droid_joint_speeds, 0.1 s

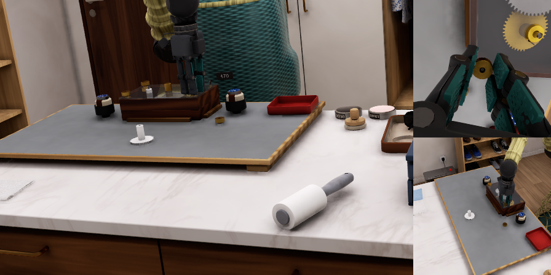R joints 146 -3 29 87 -16 -62 146, 765 56 123, 1 -1 -100, -92 39 -2, 22. Torso joints 449. Camera 2530 615 540, -91 -28 -29, -25 96 -13

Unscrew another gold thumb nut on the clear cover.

[-0.18, 0.27, 0.39, 0.01, -0.54, -0.14, -1.71, 0.89, 0.002]
